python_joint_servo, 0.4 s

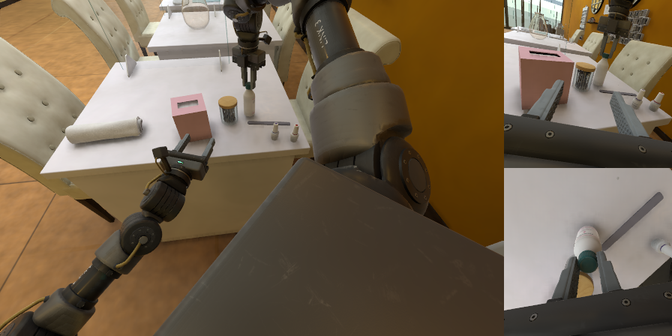R joints -52 139 11 62 -54 47 15, 545 -625 142, 0 0 -100, -100 -3 0, 26. L joints 51 -6 -84 89 10 -23 -133, 481 -306 123, 40 -91 0, -91 -40 0, 68. Torso joints 596. Camera 97 -61 526, 38 -50 -78, -79 -61 0
right.servo_j([-0.906, 2.418, 0.184, 1.084, -0.937, 0.828, 0.262])
right.gripper.move(0.026)
left.servo_j([0.894, -0.100, -1.461, 1.557, 0.172, -0.402, -2.320])
left.gripper.move(0.068)
torso.move(0.596)

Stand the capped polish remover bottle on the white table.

right.servo_j([-0.923, 2.408, 0.195, 1.090, -0.923, 0.809, 0.274])
right.gripper.move(0.000)
left.servo_j([0.894, -0.101, -1.461, 1.553, 0.172, -0.400, -2.319])
